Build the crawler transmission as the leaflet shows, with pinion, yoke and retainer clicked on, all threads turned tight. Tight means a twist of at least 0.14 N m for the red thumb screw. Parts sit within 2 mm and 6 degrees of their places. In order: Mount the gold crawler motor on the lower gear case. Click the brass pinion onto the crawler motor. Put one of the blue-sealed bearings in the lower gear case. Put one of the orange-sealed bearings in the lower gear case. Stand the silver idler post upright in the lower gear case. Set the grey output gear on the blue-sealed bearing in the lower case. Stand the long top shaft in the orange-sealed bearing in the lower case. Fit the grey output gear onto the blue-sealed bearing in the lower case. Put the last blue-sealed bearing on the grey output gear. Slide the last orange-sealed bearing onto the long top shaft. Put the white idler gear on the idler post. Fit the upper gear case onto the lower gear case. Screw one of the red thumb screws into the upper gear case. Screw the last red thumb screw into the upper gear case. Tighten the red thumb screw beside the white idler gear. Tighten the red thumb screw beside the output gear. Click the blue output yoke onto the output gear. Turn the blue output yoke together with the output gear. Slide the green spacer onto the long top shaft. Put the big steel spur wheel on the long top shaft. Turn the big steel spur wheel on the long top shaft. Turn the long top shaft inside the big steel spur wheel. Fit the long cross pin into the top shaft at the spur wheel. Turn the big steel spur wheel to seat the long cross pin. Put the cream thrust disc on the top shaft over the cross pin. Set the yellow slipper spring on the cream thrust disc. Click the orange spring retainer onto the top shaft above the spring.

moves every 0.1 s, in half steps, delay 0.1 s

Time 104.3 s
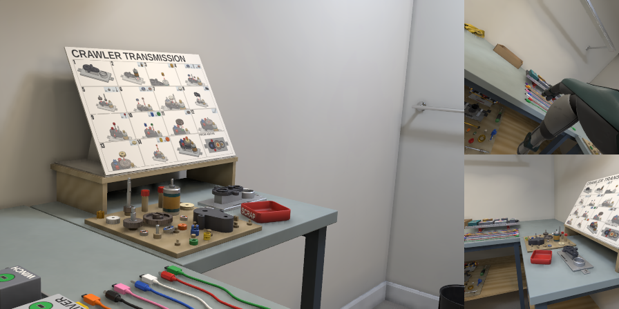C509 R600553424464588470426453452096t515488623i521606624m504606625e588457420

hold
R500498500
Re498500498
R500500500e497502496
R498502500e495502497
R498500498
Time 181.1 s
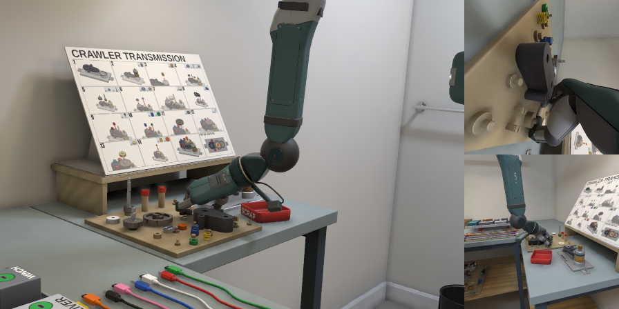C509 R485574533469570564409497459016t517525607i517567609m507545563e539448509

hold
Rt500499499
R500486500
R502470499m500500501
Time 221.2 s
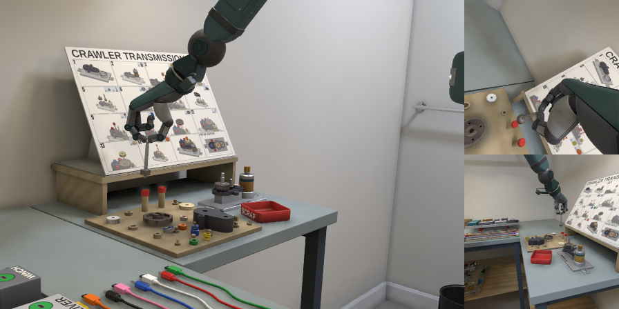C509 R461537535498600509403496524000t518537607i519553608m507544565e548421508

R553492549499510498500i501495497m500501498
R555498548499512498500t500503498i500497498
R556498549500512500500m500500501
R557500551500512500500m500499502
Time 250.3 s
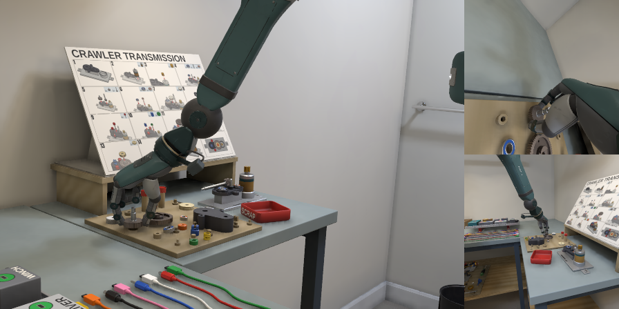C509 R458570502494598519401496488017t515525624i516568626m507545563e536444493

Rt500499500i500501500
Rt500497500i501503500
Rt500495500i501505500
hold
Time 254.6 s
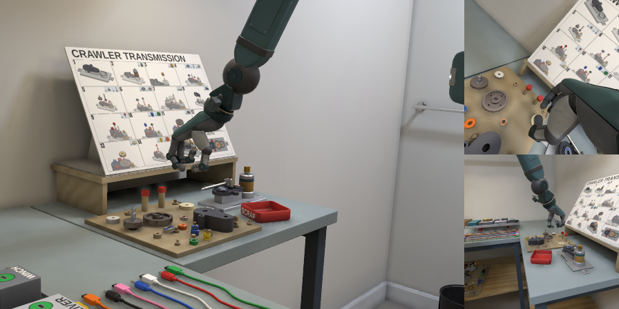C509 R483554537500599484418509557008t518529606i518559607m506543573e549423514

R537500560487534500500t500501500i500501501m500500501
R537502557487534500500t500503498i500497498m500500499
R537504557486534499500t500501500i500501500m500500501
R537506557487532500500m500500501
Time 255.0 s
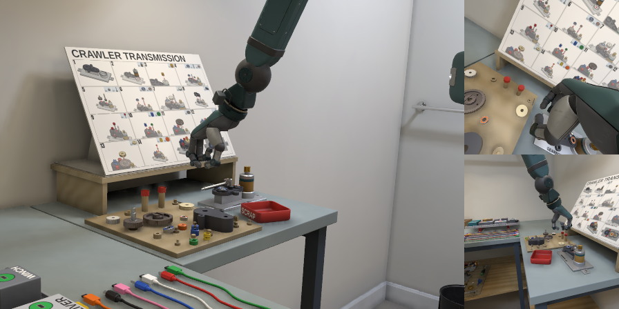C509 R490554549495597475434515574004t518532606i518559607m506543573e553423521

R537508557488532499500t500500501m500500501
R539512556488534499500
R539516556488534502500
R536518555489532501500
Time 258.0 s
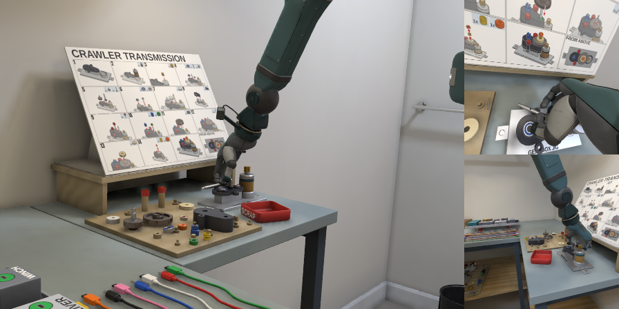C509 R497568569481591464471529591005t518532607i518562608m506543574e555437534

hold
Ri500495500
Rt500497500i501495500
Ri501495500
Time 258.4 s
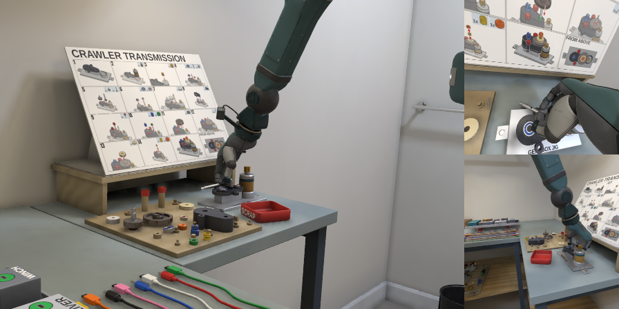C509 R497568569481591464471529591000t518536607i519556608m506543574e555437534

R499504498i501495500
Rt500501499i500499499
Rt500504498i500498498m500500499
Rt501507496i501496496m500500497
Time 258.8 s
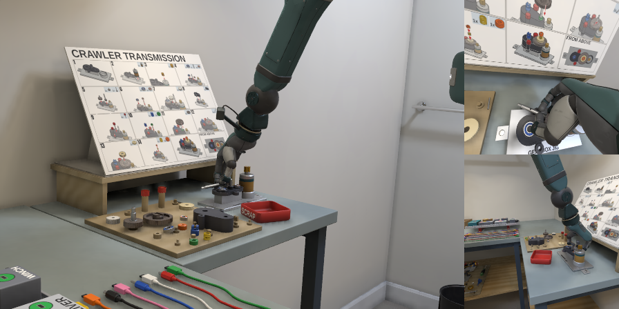C509 R497568569481591464471529591000t518534606i519553607m506543573e555437534

Rt501508496i501494496m500500497
Rm500500497
Rt501509496i501492496m500500497
Rm500500497
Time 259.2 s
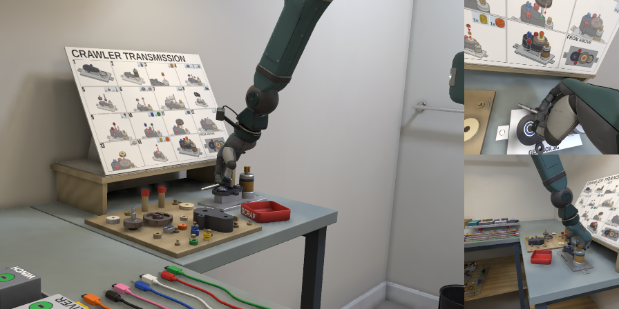C509 R497568569481591464471529591000t517535606i519553607m506544569e555438534

Rm500500497
Rm500500497
hold
Rm500500497
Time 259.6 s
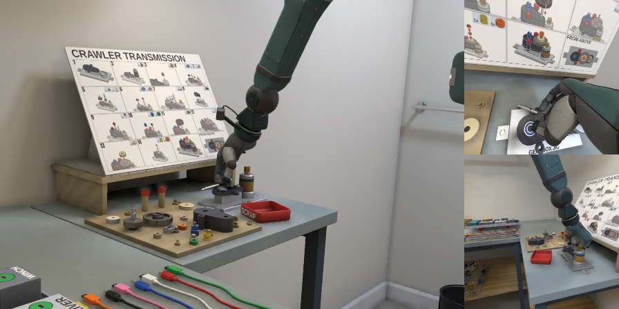C509 R497568569480591464471529591000t517535606i519553607m506544566e555437534

hold
hold
R499494503m500501499
R497486504
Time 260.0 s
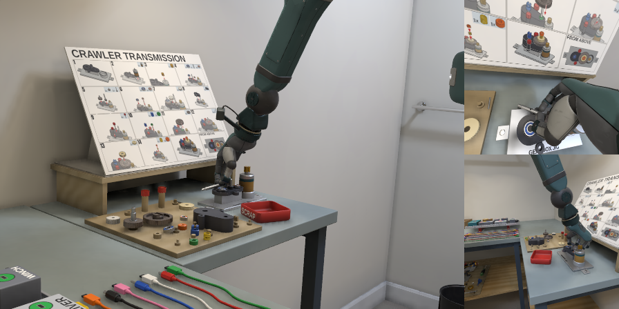C509 R497568569481591464471529591000t517535606i519553608m506544563e555437534

R497480506t501507496i501493496
R496478505t500504498i501496498
R496478505i501497498
R496480505
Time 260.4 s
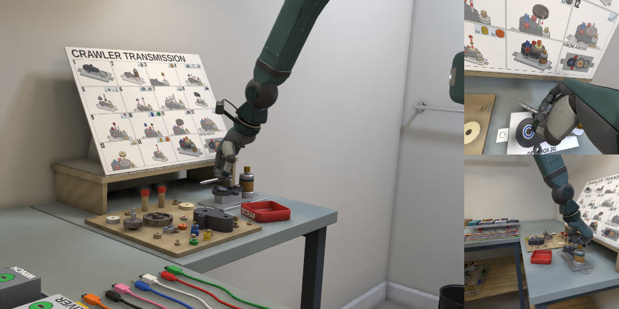C509 R496564570480591464471529591000t518535606i519553608m506545563e556434533

R497482506
R497482504i500496498
R499488503t500505498i500495498
Rt500504498i500496498
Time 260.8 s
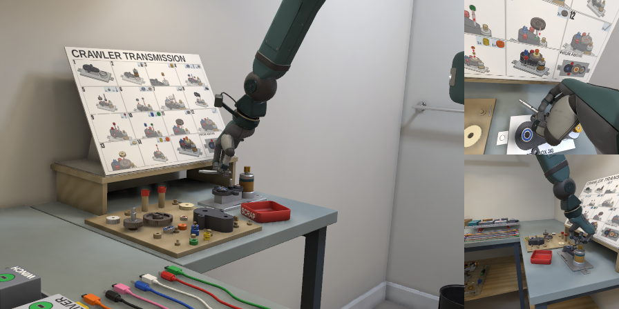C509 R496560571480591465471529591000t517535606i519553608m506545563e557432533

Ri501496498
hold
Rm500500501
R500500500
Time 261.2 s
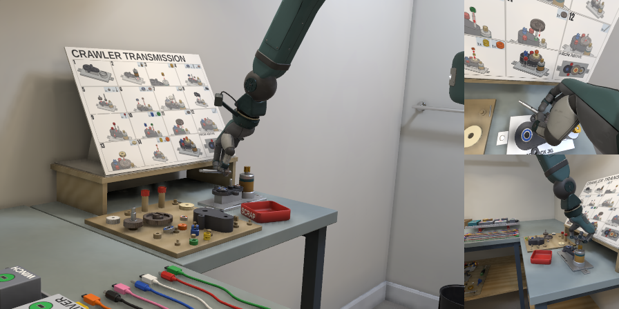C509 R496560571480591465471529591000t517535606i519553608m506545563e557432533

hold
hold
R505486497
R512476493
R529478487500502500500
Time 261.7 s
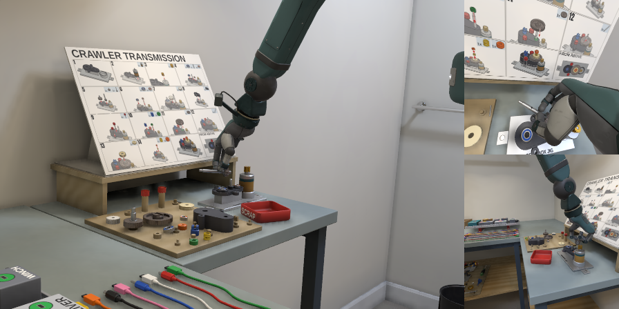C509 R496559571481591465471529591000t517535606i519553608m506545564e557430533

R543488479
R550494475500502500500
R552496474500502500500
R554498473500504500500
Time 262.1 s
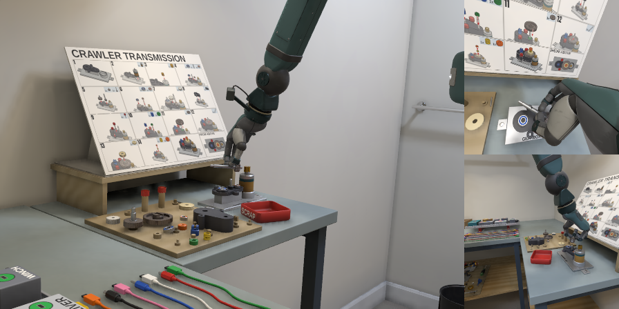C509 R505557567480591465472529592000t517535606i519553608m506545564e560423532

R553498476
R554502478
R553504481503500501500
R551508486505500502500
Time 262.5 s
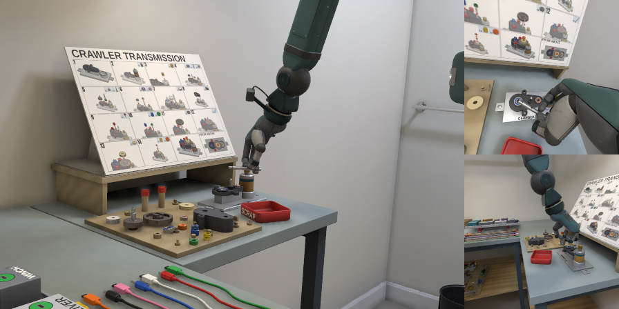C509 R516557562479592466474528592000t517535606i519553608m506545564e563419532

R548510492505498502500
R543514500507496501500
R540516503507496501500
R537518505509496500500
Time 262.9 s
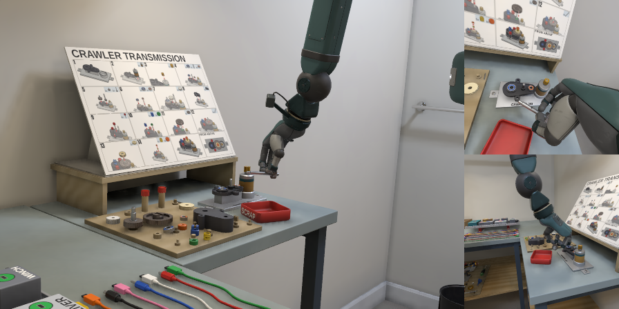C509 R526559560478593470472523593000t517535606i519553608m506545564e565420535

R535518506510496502500
R533518507510496502500
R535520506512494501500
R534520509512494501500
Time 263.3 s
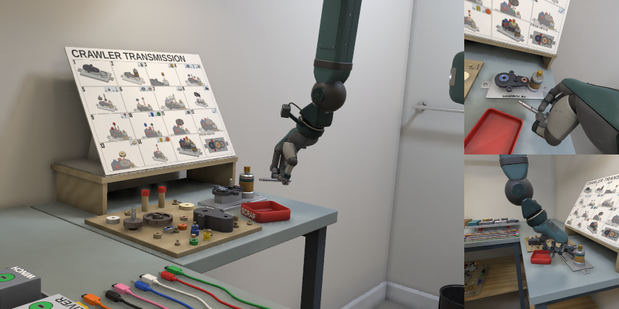C509 R533563562479595476469517594000t517535606i519553608m506545564e566423538

R533520507511496499500
R532518508509496500500
R531518506512496501500
R525520505513494500500
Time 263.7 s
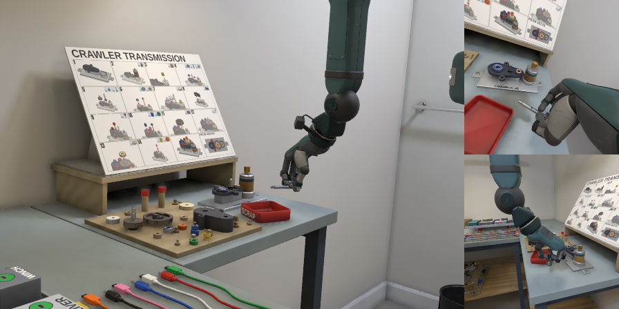C509 R539567563479596482466510593000t517535606i519553608m506545564e568427542

R520522503513492500500
R514524501512490498500
R510524502512490498500
R505524502511492499500
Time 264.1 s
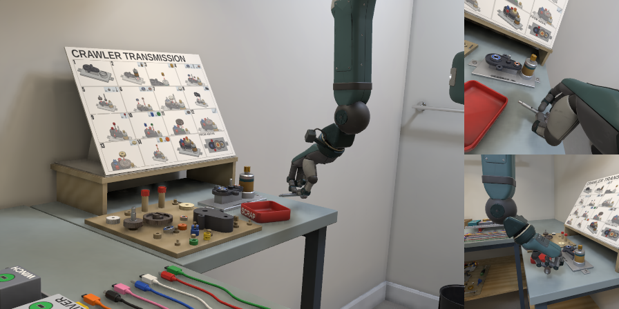C509 R543572564481598490460502592000t517535606i519553608m506545564e568433545

R503524501509494500500
R500520500
R502514499502498499500
R500506500
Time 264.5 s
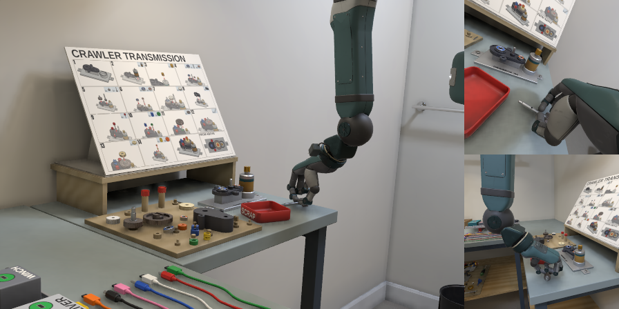C509 R544576564481598494456497590000t517535606i519553608m506545564e567438546

R500502500
hold
hold
hold
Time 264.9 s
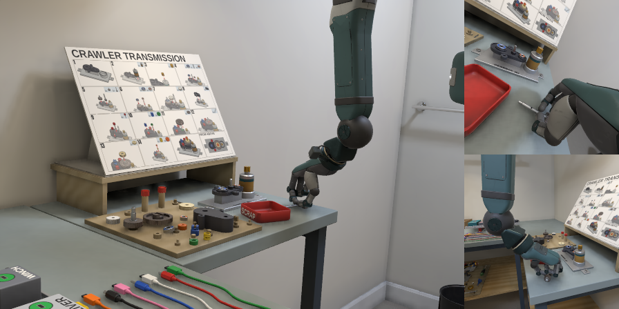C509 R544577564482598494456497590000t517535606i519553608m506545564e567439546

Rt501502499i500498498
R500500500t499500500i500499500
Rt500498500i500502500
Rt500495500i500505500
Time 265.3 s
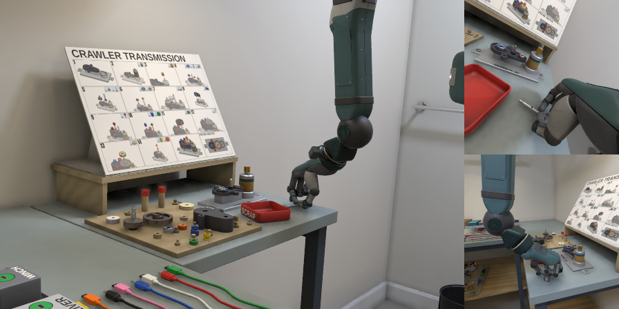C509 R544577564482598494456497590000t517535607i519553608m506545564e567439546

R500500500t500492500i499512500m500500502
Rt500496500m500499506
Ri499506500m500500506
Rm500500506
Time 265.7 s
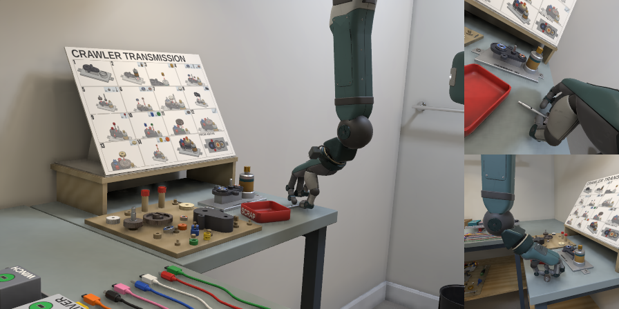C509 R544577564482598494456497590010t517529606i518564608m506544568e567439546

Rm500500505
hold
hold
Rm500500501
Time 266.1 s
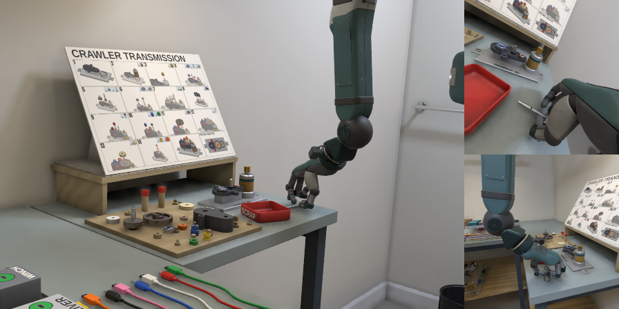C509 R544577564482598494456497590010t517529606i518564608m506544574e567439546

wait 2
R500484500t500493500i499507500
R503470501
R508468502503496496500
R512474505503494494500
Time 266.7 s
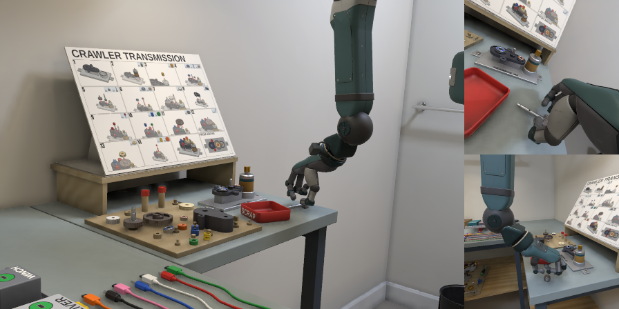C509 R544573564482598494456497590019t517523606i517570608m506544574e568434545

R515478508504492491500
R515482508504492491500
R514482509505492493500
R513484507505492493500
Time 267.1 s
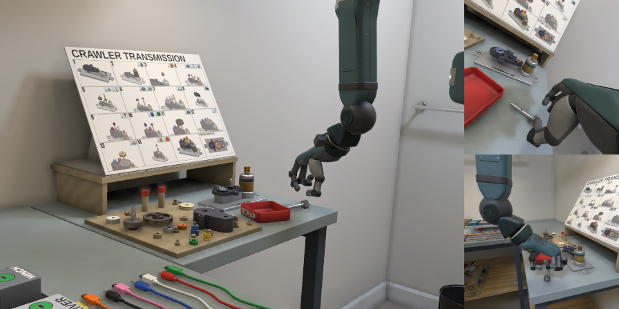C509 R547569566488599497451497587020t517522606i517571608m506544574e570429545

R510488506503494494500
R506494503
hold
hold
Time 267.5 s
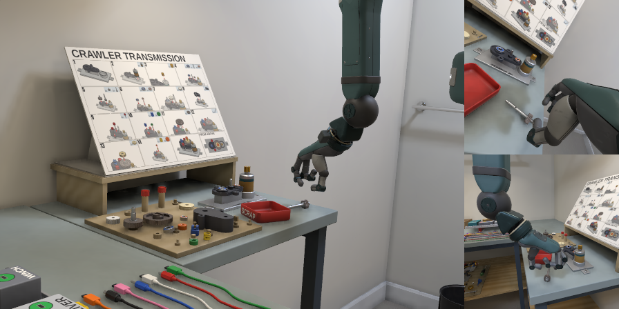C509 R549567567492600498448497585020t517522606i517571608m506544574e572427545

hold
Rt500499501i500501502
Rt500495509i498508510
Rt502483516i498521516
Rt500473515i499527513
Rt500472508i501521506
Rt498483501i501511500
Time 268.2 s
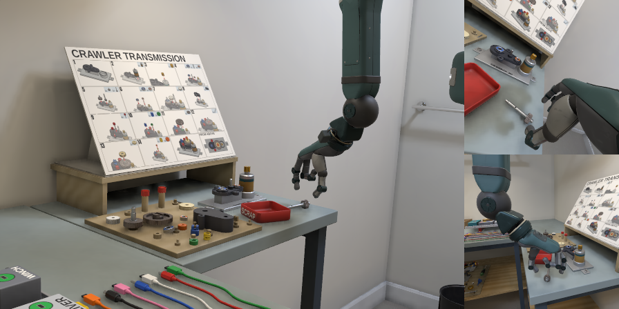C509 R549567567491600498448497585055t518501624i515598625m506544574e572427545

Rt497493499i500505499
Rt498497499
hold
hold
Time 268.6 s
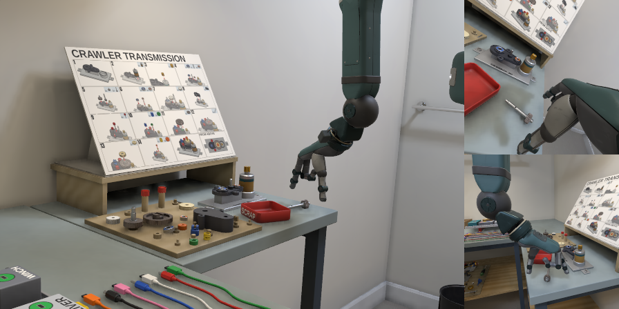C509 R549567567491600498448497585071t515489623i515605624m506544574e572427545

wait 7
Rt500504501i500498501
Rt500517502i500489502
R501500497499502503500t500517501i500489501
R501502497t500514500i500489500
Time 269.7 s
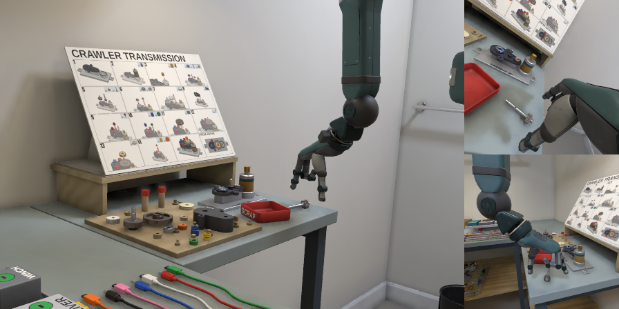C509 R549567567491600498448497586053t516501625i515596627m506544574e572427545

R499502498499502503500t500511500i500494499
R499502498499502503500t500514500i500491499
R499502498499502503500t500516500i500488500
R499502498499502503500i500489500
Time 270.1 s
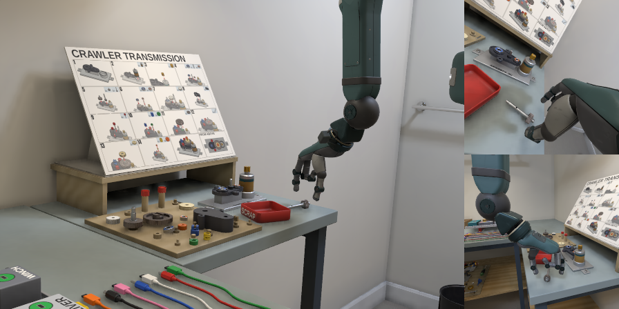C509 R549567566489599498450496586032t515517624i515584625m506544574e571428546

R499502498499502503500t500507500i500488500
R499502498499502503500t500501500i500489500
R499502498499502503500t500501500i500495500
R499502498499502503500t500499500
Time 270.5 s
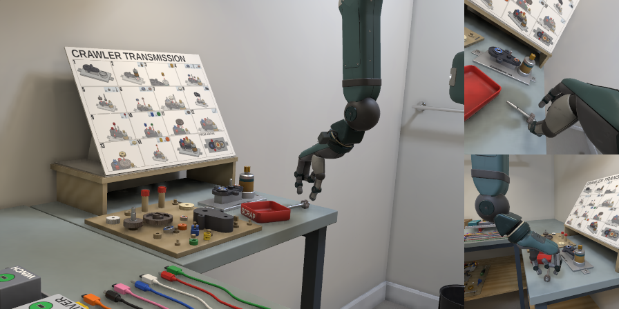C509 R549568566488599498451496587020t515523624i515571626m506544574e571429546

R499502498499502503500t500505499i500495499m500500499
R499504498t500499500i500499500m500500501
R499506498501502502500t500505499i500494499m500500499
R500508500t500499500i499500500m500500501
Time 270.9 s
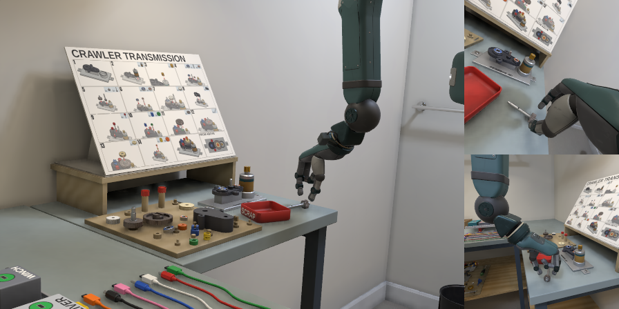C509 R548568566486599498453495588017t515525624i515569625m506544574e571430546

R500510500
R500510500i500502501
R500510500i500501500
R500510500
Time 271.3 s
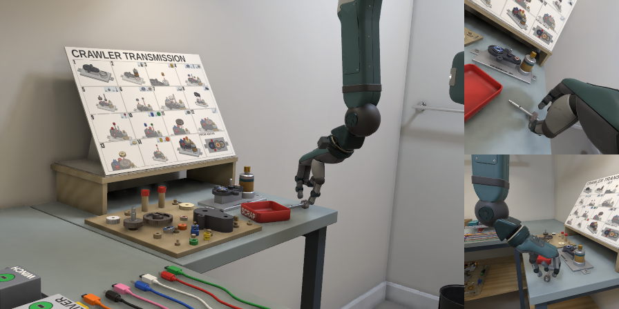C509 R548570566486599498453495588017t515524624i515570626m506544574e570432546

R500510500
R500510500
R500510500
R500510500
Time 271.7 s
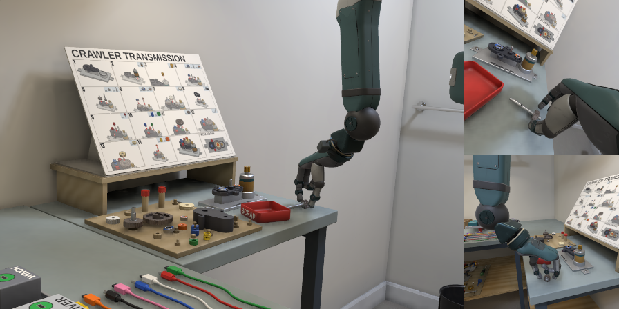C509 R548573566486599498453495588017t515524624i515569625m506544574e570434547

hold
hold
hold
Rt500504500i500496500
hold
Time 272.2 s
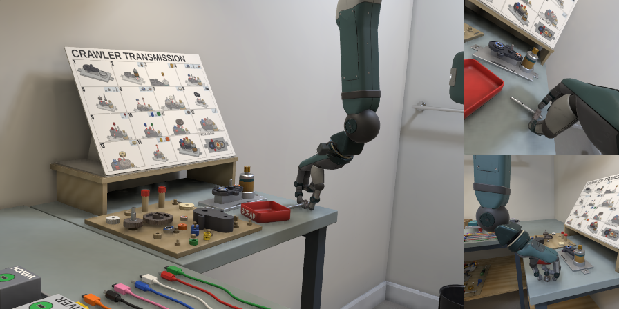C509 R548573566486599498453495588016t515525624i515569625m506544574e570435547

Ri500496500
Rt500503500i500496500
Rt499503500i500496500
Ri500496500
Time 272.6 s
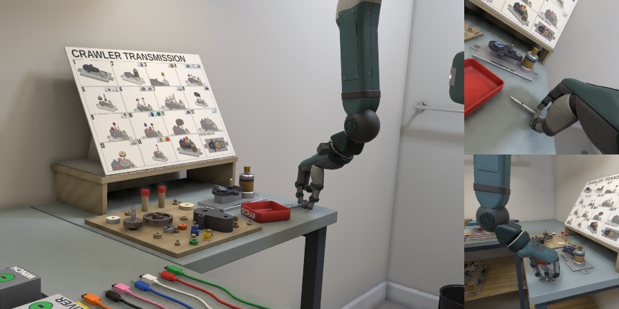C509 R548573566486599498453495588009t515529624i515564625m506544574e570435547

Rt500503500i501496500
Rt500503500i500495500
Rt500501499i500498499
Rt501507498i501493497m500500498
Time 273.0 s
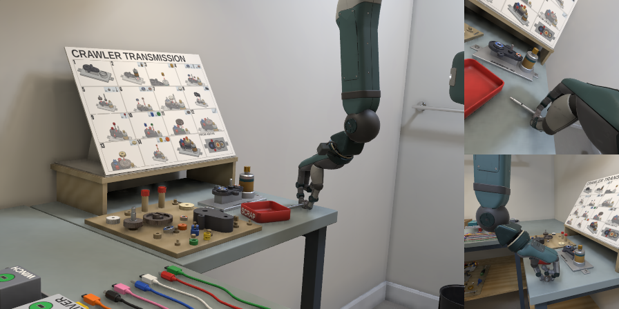C509 R548573566486599498453495588007t515530624i515561626m506544574e570435547

Rt501512496i502488495m500500497
Rt501514496i502488496
Rm500500497
Rm500500497
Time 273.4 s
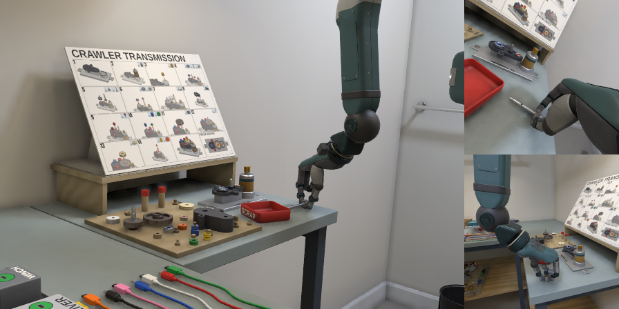C509 R548573566486599498453495588006t515531624i516560625m507544571e570435547

Rm500500497
Rm500500497
hold
Rm500500497
hold
R498500501499498498500t502512496m500500497
R496498502502494495500
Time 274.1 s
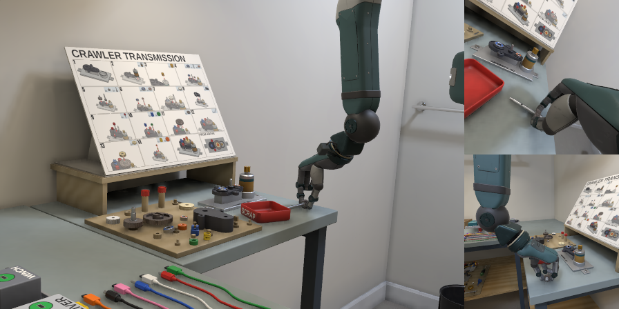C509 R548573566486599498453495588006t515532624i516560625m507544566e570435547

R494496506503488489500m500500497
R490496507504482486500
R490498510507480487500
R489498508509480486500
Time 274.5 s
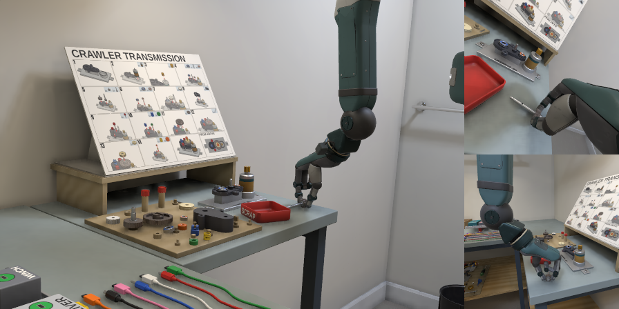C509 R547573567493600499444497583006t515532623i516560625m507544563e569433546

R489498508510478488500
R489498508510478488500
R490500507510478488500
R490500507512478489500
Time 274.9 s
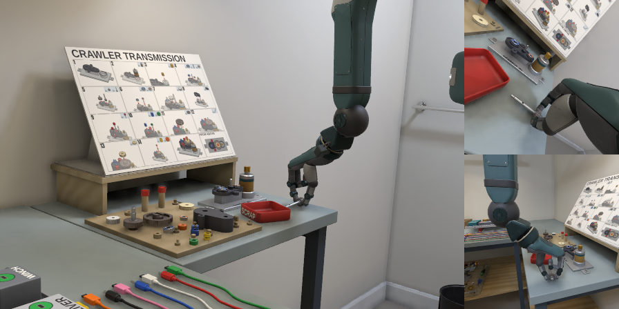C509 R545573569502600505432497573005t515532623i516560625m507544563e568433545

R489500506513478491500
R488500504512478489500
R488500504512478489500
R488500504513480491500
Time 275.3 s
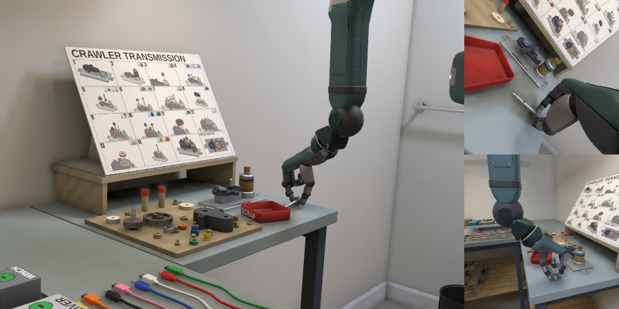C509 R543573571508599515421497561005t515532623i516560625m507544563e567433544

R488502504514480492500
R488500504514480492500
R488500504516478491500
R488500502516478491500
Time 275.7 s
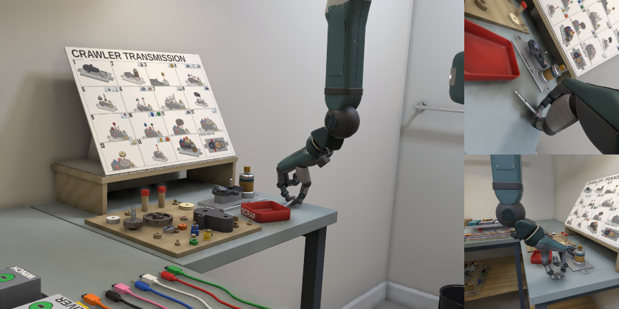C509 R541573572511596526413497548005t515532623i516560625m507544563e566434544

R489502501516480491500
R489502501516480491500
R489502501517480493500
R488500499518480495500
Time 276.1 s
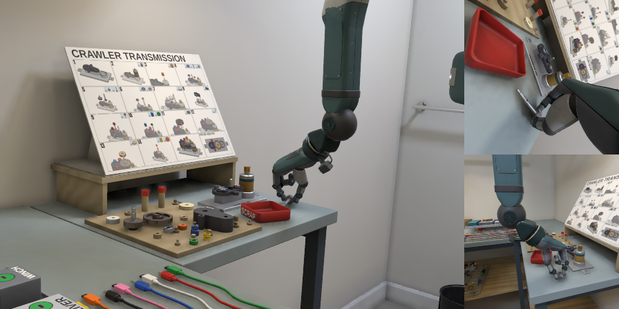C509 R539573573512592538406498534005t516532623i516560625m507544563e564436543

R490502498518482495500
R490502498518482495500
R490502498520482496500
R492502498520482496500
